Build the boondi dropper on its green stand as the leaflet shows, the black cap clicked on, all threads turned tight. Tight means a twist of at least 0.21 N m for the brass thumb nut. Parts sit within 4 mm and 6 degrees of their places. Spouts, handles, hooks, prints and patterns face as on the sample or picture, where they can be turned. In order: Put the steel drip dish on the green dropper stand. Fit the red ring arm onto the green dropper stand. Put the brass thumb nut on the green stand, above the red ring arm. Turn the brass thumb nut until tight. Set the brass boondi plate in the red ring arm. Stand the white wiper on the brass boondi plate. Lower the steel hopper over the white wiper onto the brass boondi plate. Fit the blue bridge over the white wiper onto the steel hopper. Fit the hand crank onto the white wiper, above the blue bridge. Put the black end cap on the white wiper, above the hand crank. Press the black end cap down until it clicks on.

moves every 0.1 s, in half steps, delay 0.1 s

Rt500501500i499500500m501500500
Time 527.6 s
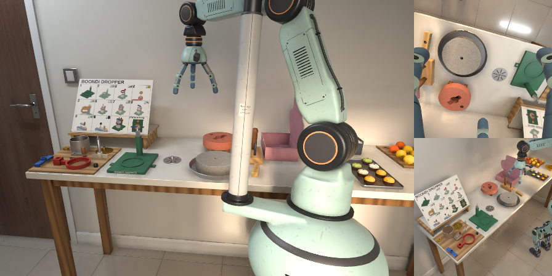C519 R488541505500600500407500537142t500418647i571541647m429541647e554477447

R502500501t500512500i490494500m510494500
R503500500
Rt500507500i497498500m503498500
Rt500507502i489494503m511494503
Rt500499500i498499500m502499500
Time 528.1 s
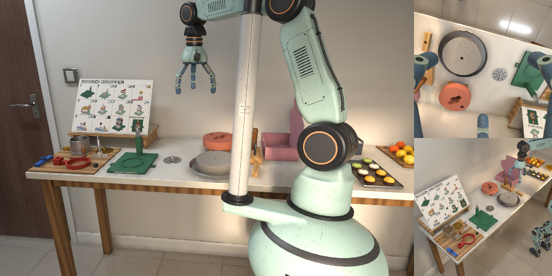C519 R488541504500600500407500537126t500429647i562536647m438536647e554477447

Rt500499499
Rt500499499
Rt500514501i483490501m517490501
R508502513t500506501i494496501m506496501
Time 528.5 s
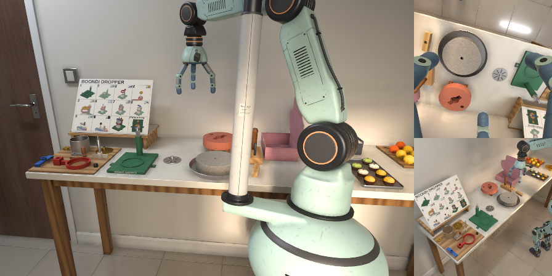C519 R488541504500600500407500537122t500430647i559534647m441534647e554477447

R521504532500502500500t500498499i503502499m497502499
R539508555500504500500i510506498m490506498
R552510574500506500500
R561510586500506500500
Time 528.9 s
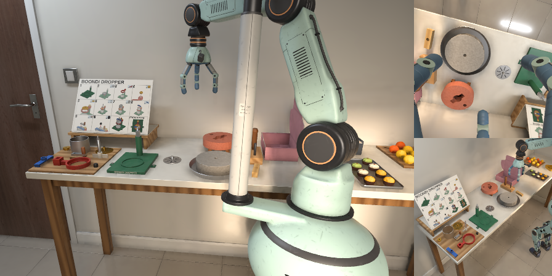C519 R493541511500600500408500538116t500433647i556532648m444532648e555477449

R565512588500506500500
R574514582500508500500
R585514571501508498500
R596514554501508498500
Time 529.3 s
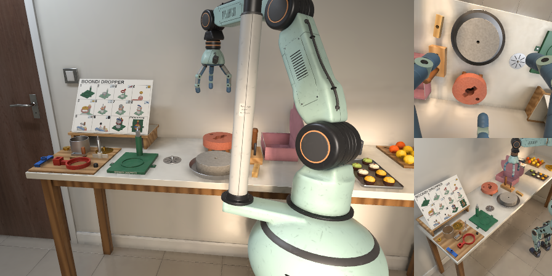C519 R507544529499600499410500543121t500431647i559534647m441534647e557481457

R603514535501508498500
R606512514501506498500
R610512495501506498500
R608514484500506500500
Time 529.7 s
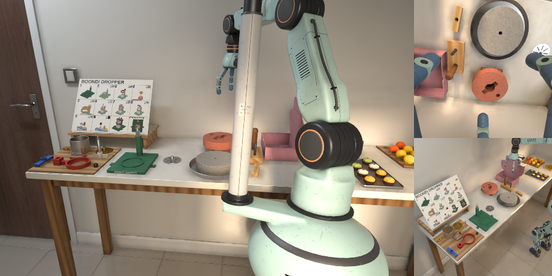C519 R530547537500600499412500548121t500431647i559534647m441534647e566480458

R610514480500508500500
R607512481501508498500
R607512478501506498500
R607514478501506498500
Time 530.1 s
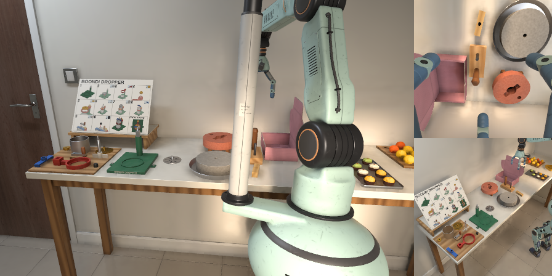C519 R553550533499600500415499552121t500431647i559534647m441534647e575475449

R610514478500506497500
R610514478500506497500
R610514480498506499500
R608512479498506499500
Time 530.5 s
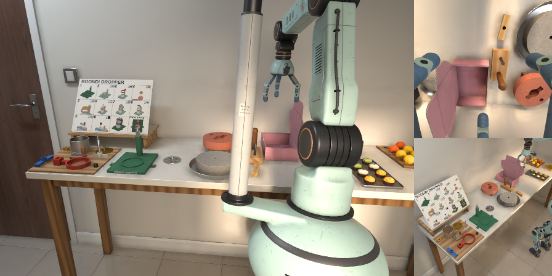C519 R577553528500600501417499556121t500431647i559534647m441534647e581472442

R608512479501506498500
R608514479501506498500
R610514480500506497500
R610514480500506497500
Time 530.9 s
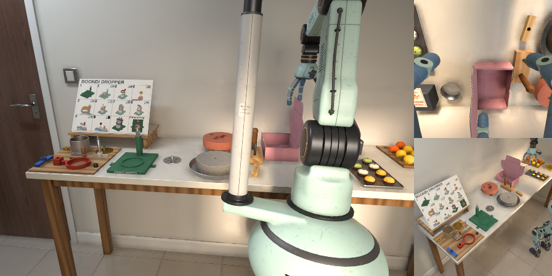C519 R600556523499600501420499560121t500431647i559534647m441534647e585472440

R608514479500508497500
R608514479
R603512480500506500500
R585510485500506500500
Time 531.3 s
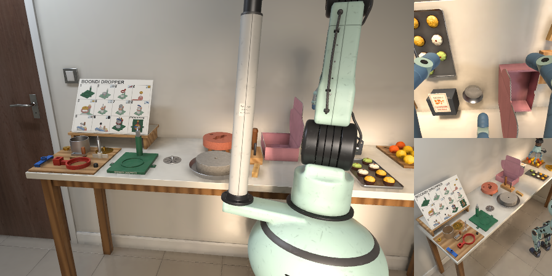C519 R624559518500600500423500563121t500431647i559534647m441534647e589473442

R561508490500504497500
R536504494
hold
hold
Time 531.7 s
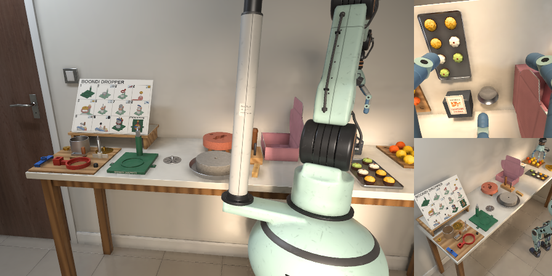C519 R639561515500600500424500566121t500431647i559534647m441534647e594474444

hold
R500500500
R502504504500502500500
R502516518500504500500
